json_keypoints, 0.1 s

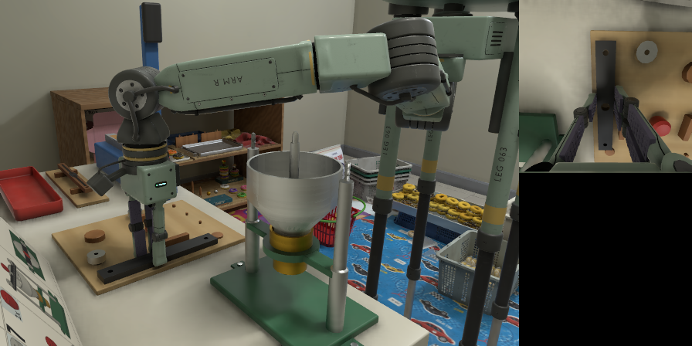R 816 -123 832, 0 0 -100, -3 -100 0, 27. Camera 1096 428 1158, -64 -70 -31, -74 67 1
{"arm": {"points": [816.1, -123.5, 952.0, 816.4, -99.2, 832.1, 814.9, -146.7, 831.9]}}

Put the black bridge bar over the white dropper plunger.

{"arm": {"points": [816.0, -123.5, 968.0, 815.9, -106.0, 848.1, 815.4, -139.9, 847.9]}}
